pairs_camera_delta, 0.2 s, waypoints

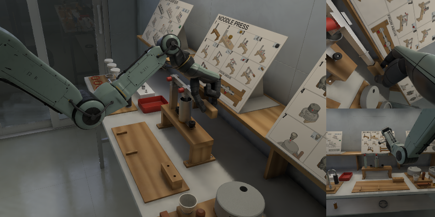R 164 -7 1000, 17 98 7, 92 -19 34, 10, tips 20 35 148, 21 74 150, 8 54 76, -13 52 67. Camera 746, 2 -87 -49

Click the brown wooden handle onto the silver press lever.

position x=-1 y=-1 z=+2 rotation rx=-0.1 ry=-0.1 rz=+0.0 grip=-10 thumb thumb_x=+3 thumb_y=+27 thumb_z=-10 index index_x=+5 index_y=-27 index_z=-11 middle middle_x=+0 middle_y=+0 middle_z=+0 ring ring_x=+0 ring_y=+0 ring_z=+0
